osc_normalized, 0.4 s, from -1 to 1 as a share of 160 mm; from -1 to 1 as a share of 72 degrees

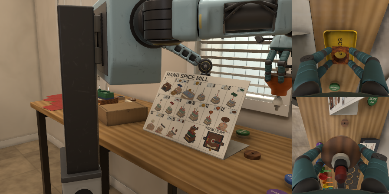R 490 -157 302, 0 0 -100, 92 39 0, 76, tips 19 -45 131, 19 47 131, -19 47 131, -19 -45 131. L 515 317 72, 0 0 -100, 89 46 0, 38, tips 18 27 130, 19 -27 131, -19 -27 131, -19 27 130. Base. Camera -150 -767 406, 31 93 -21, 95 -32 1

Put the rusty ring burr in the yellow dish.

[0.000, 0.000, 0.000, 0.000, 0.000, 0.000, -0.10, 0.000, 0.000, 0.000, 0.000, 0.000, 0.000, 0.000, 0.000, 0.000, 0.000, 0.000, 0.000, -0.001, 0.011, -0.208, 0.002, 0.006, 0.000, 0.59, 0.000, 0.000, 0.000, 0.000, 0.000, 0.000, 0.000, 0.000, 0.000, 0.000, 0.006, 0.008, 0.000, 0.000, 0.000]
